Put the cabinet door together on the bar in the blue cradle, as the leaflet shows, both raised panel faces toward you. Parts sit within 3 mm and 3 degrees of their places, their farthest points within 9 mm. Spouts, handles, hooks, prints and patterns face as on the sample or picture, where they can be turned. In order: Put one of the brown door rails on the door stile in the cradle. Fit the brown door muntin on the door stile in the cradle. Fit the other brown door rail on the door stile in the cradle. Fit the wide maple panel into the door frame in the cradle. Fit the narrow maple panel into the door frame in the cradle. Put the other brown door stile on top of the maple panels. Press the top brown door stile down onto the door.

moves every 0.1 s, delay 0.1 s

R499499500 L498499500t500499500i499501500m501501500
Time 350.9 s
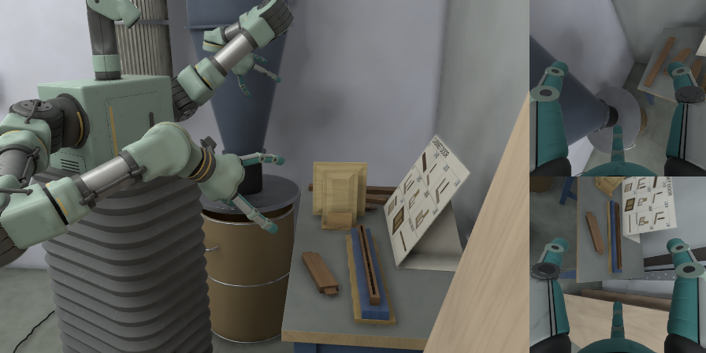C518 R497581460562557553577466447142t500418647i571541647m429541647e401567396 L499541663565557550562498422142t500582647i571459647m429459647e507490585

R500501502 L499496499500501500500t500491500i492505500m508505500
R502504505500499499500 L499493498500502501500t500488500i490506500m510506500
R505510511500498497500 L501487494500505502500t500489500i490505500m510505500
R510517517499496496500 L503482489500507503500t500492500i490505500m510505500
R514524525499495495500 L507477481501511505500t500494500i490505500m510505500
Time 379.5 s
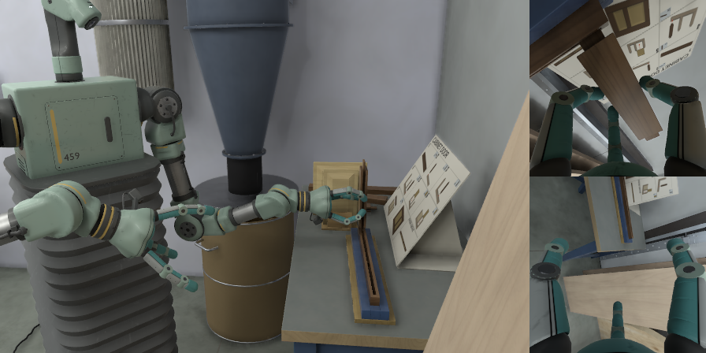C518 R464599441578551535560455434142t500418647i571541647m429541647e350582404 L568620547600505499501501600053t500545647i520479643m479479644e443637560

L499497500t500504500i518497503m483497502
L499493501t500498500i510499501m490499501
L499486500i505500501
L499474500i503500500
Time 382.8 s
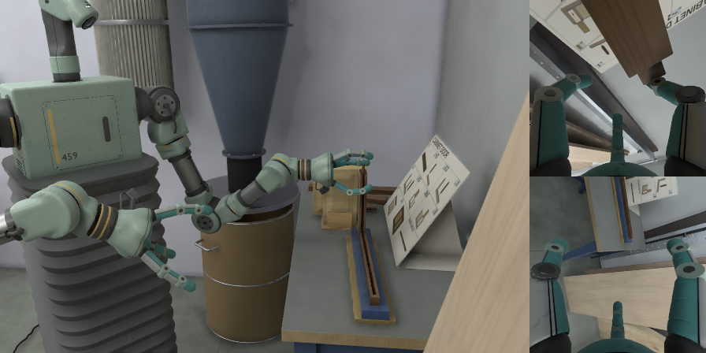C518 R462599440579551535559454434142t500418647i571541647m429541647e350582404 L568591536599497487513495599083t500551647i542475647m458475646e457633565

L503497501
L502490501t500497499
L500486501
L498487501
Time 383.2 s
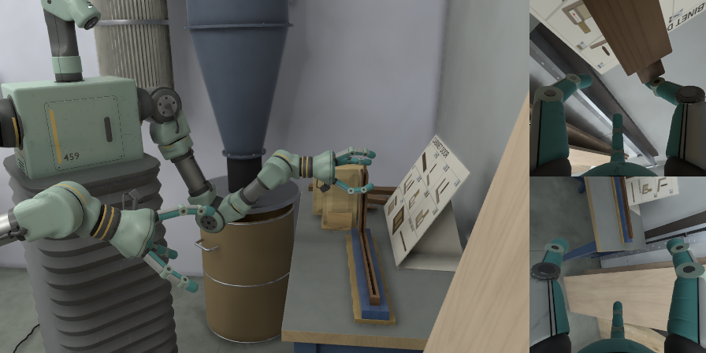C518 R464599440578551535560455434142t500418647i571541647m429541647e350582404 L569590536599500487513498599082t500549646i542475647m458475646e459633564

hold
L498495501t500501501
hold
hold
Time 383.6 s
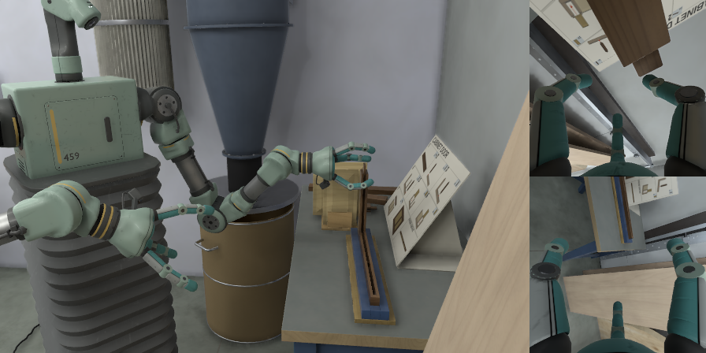C518 R463599441578551535560455434142t500418647i571541647m429541647e350582404 L569587536599500487513500599081t500549647i542475647m458475646e460632563

Lt500501500
hold
hold
R494498498500501501500 L495498501t500496500i496502500m504502500
R489497495501502501500 L491496501t500495500i496503500m504503500
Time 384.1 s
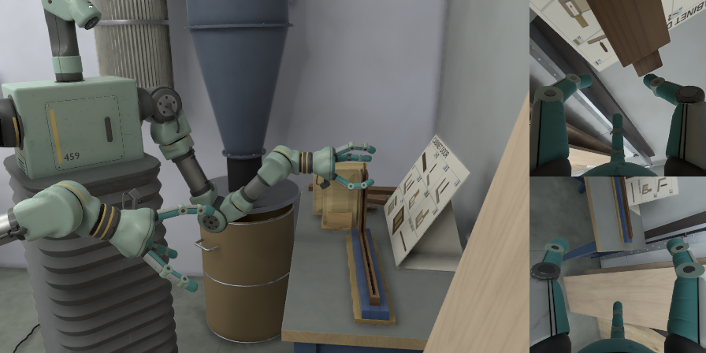C518 R464599441578551535560455434142t500418647i571541647m429541647e350582404 L569587536599500487513500599082t500549647i542475647m458475646e460632563

R479494488502504503500 L485492502t500495500i496503500m504503500e495503495
R470493482503506504500 L481485502t500496500i495503500m504503500
R459490475503509507500 L479476502t500488498i485509497m515509497
R451490471504511508500 L480466501t500496499i495503499m505503499
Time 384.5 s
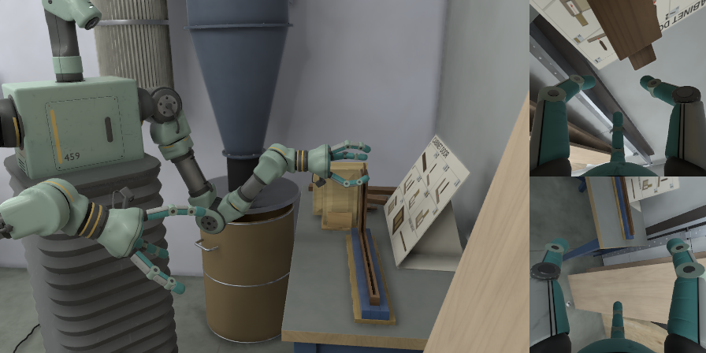C518 R458598437578553533558458430142t500418647i571541647m429541647e344580403 L565585537599500487513500599071t500544647i538478647m462478646e458633563

R445488467505512509500 L484458501t500502500i503498500m497498500
R443489466505512510500 L489453501
R443489465506512510500 L495455501i505497501m495497501
R444488465506512510500 L498460501
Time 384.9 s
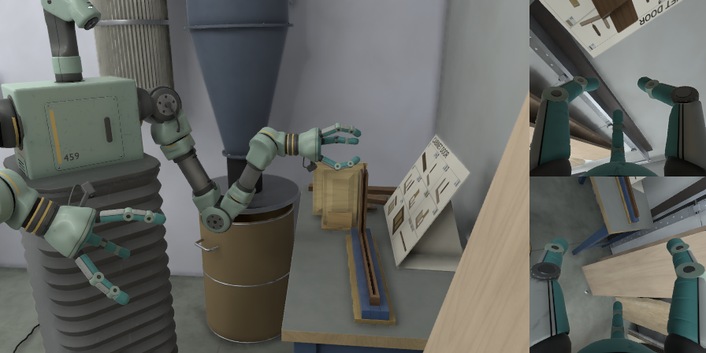C518 R436594425576560524550469419142t500418647i571541647m429541647e320571403 L559570537599500487513500599067t500542646i536479646m464479646e469629559

R445489466506512510500 L499471501
R447488467505511510500 L499479501
R453490471504510509500 L499489501e509495492
R461491475503508507500
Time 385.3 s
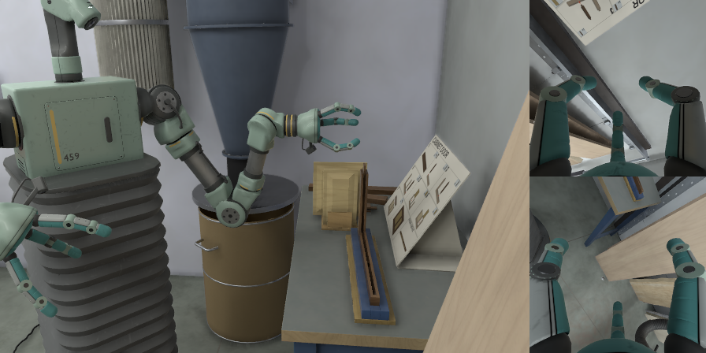C518 R418591414572567519542480411142t500418647i571541647m429541647e307564406 L559561537599500487513500599069t500543646i537479647m463479646e476625557

R472494483502506505500
R481496489502504503500
R490497495501502502500
hold
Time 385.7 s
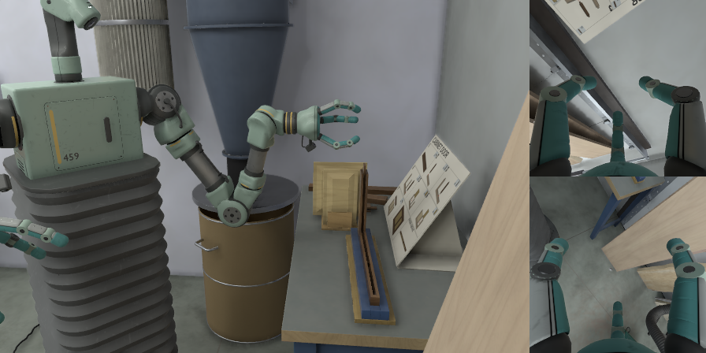C518 R406589407569571516535487407142t500418647i571541647m429541647e297559410 L559560537599500487513500599069t500543646i537479647m463479646e476625556

hold
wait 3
R500499502 L500499502
R501499502
L500500502
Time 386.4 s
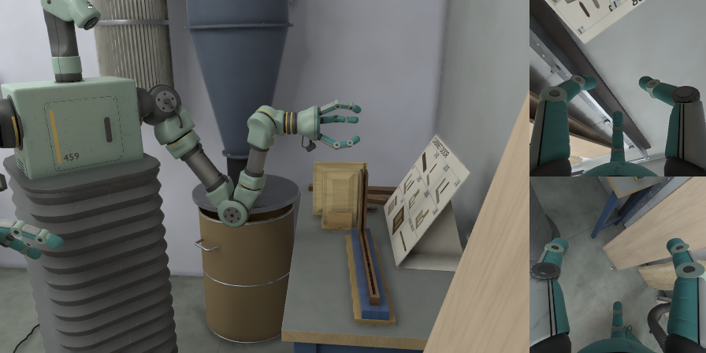C518 R406589406568571515535487407142t500418647i571541647m429541647e297559410 L559560537599500487513500599069t500543646i537479647m463479646e476625556

R500499501
hold
hold
hold
B501508506
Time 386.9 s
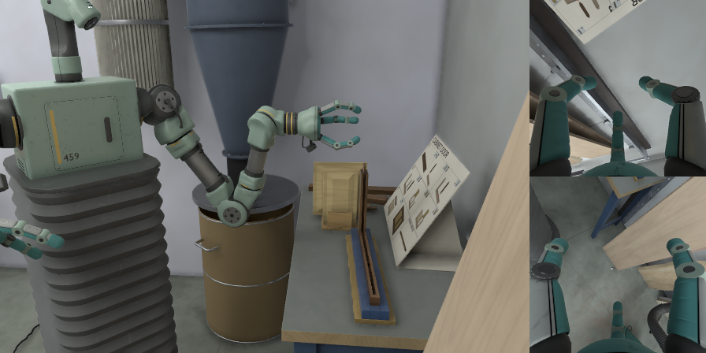C518 R406589407568571515535487407142t500418647i571541647m429541647e297559410 L559560537599500487513500599069t500543646i537479647m463479646e476625556

B501521516
L502500503 B502536529
B502549539
B502558546
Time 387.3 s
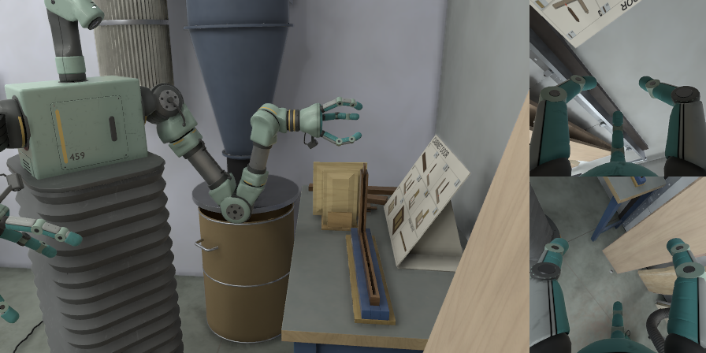C518 R419589413568571519539487409142t500418647i571541647m429541647e316559411 L565559552600499492508500600069t500543646i537479647m463479646e484625571

B502563549
B502563549
B502558546
B501549539
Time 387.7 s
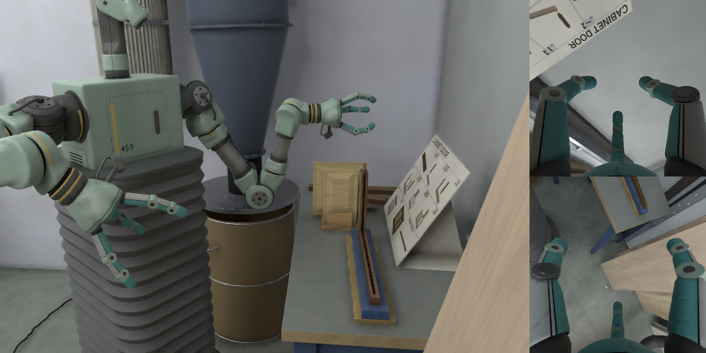C518 R456589436564571528552487415142t500418647i571541647m429541647e352559419 L582560594600500506494500600069t500543646i537479647m463479646e498625600

B501537530
B501523518
hold
hold
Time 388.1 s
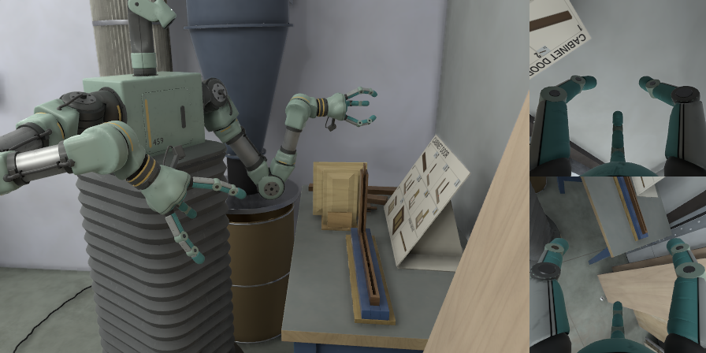C518 R473589451562572532558487419142t500418647i571541647m429541647e366559424 L587561617599500513487501599069t500543646i537479647m463479646e502625612

hold
hold
hold
hold
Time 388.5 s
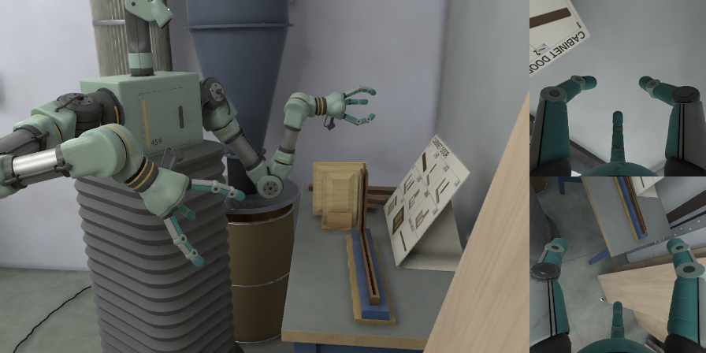C518 R472589449562571533558487419142t500418647i571541647m429541647e367559424 L586559615599499513487500599069t500543646i537479647m463479646e502625612

hold
hold
hold
L499500501500501501500
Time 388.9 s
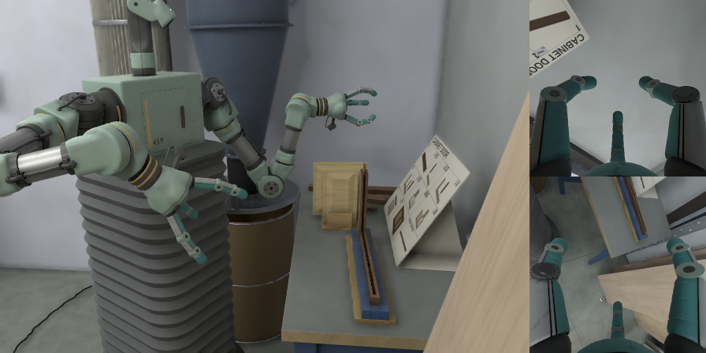C518 R473589450562571533558487419142t500418647i571541647m429541647e367559424 L587560616599500513487500599069t500543646i537479647m463479646e502625613

L500503504501503502500
L502509507501506505500
L504514509502509507500
L506520510503512511500
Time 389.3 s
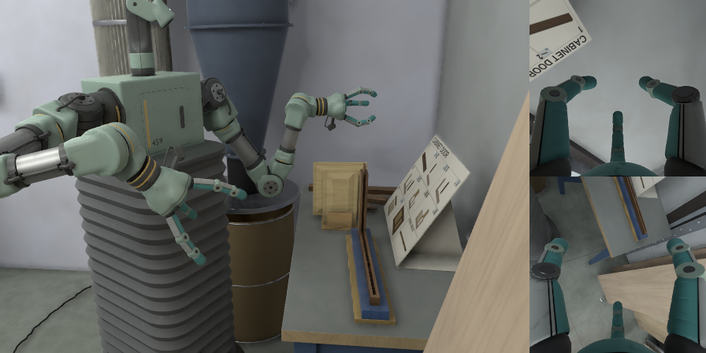C518 R473589450562571533558487419142t500418647i571541647m429541647e367559424 L587562617600503509491499600069t500543646i537479647m463479646e501624618

L507526511503514514500
L507532511503514517500
L507536509502514518500e493488536
L507538507502512520500e497487530
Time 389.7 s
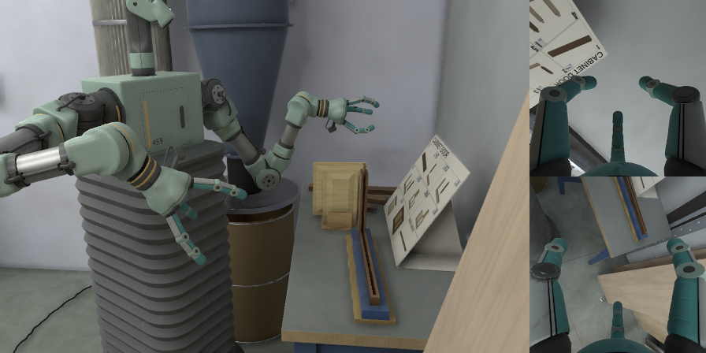C518 R473589450562571533558487419142t500418647i571541647m429541647e367559424 L590573620598520493509494599069t500543646i537479647m463479646e498621633

L506538505501509521500
L505537504500506522500
L503536502500504523500
L502533501501503524500
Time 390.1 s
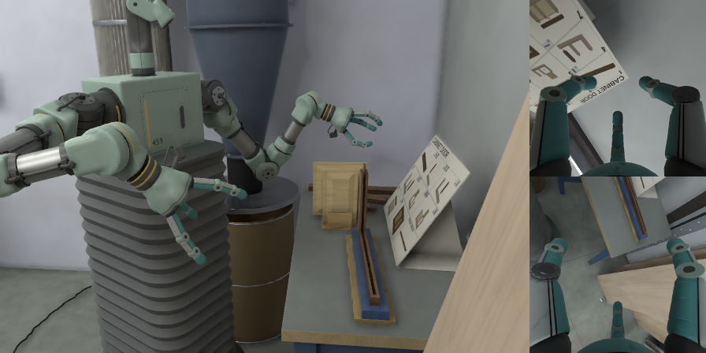C518 R473589450562571533558487419142t500418647i571541647m429541647e367559424 L592585621590541484520496598069t500543646i537479647m463479646e498617640

L500531500502501524500e514476519
L499528499502500524500e517475516
L497527497503499523500
L496526496504499523500
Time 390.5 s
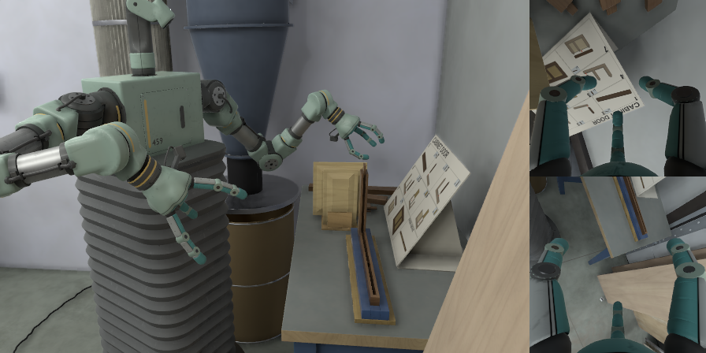C518 R473589450562571533558487419142t500418647i571541647m429541647e367559424 L592600621571569484523500597069t500543646i537479647m463479646e504607649

L493527495504499523500
L491527495504498524500
L489529495504498524500e517473508
L487531495504498523500e517477504
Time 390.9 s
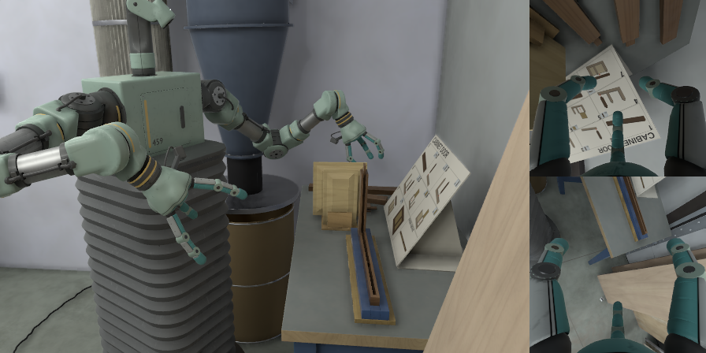C518 R473589450562571533558487419142t500418647i571541647m429541647e367559424 L589611619549587490521500598069t500543646i537479647m463479646e510596654

L484534494504498523500e515482500
L481536493504497523500e514486498
L480538493503497522500
L481539494502498520500
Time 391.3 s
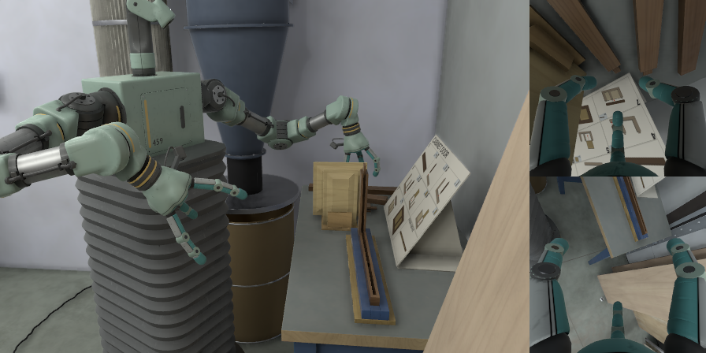C518 R473589450562571533558487419142t500418647i571541647m429541647e367559424 L584622618525597496518499598069t500543646i537479647m463479646e513591654

L484539494501498517500
L487534496501499512500
L491529497500499508500e501515486
L494520499500500504500
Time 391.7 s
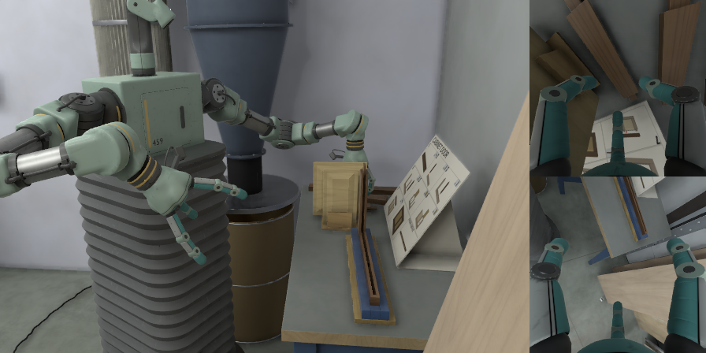C518 R473589450562571533558487419142t500418647i571541647m429541647e367559424 L578636616504600500515500599069t500543646i537479647m463479646e516592651

L497513499
L499505500
hold
hold
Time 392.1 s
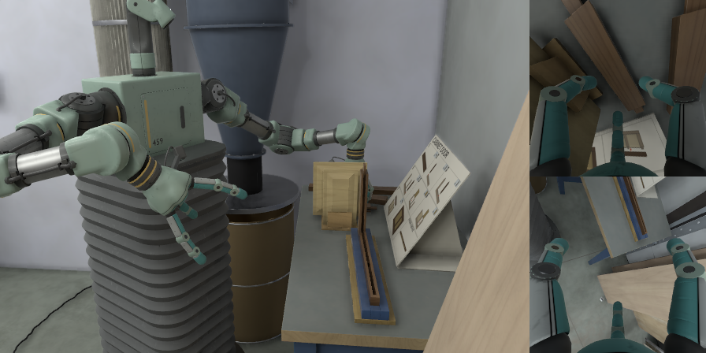C518 R473589450562571533558487419142t500418647i571541647m429541647e367559424 L576642616500600500515500599069t500543646i537479647m463479646e515596648

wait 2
L499502500
L499506501
L498513501
L499518501
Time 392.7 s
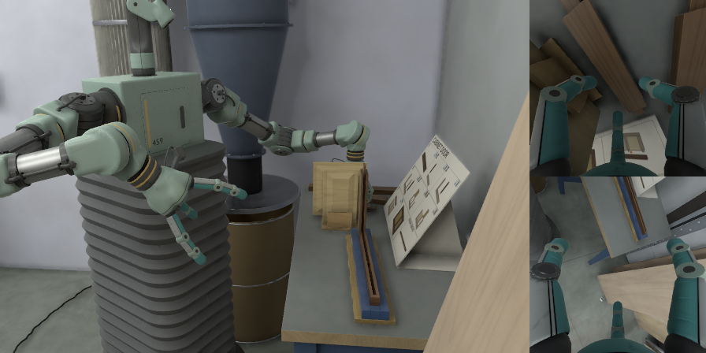C518 R473589450562571533558487419142t500418647i571541647m429541647e367559424 L577644616500600500515500599069t500543646i537479647m463479646e515596648

L498518501
L499513501
L499506501
hold
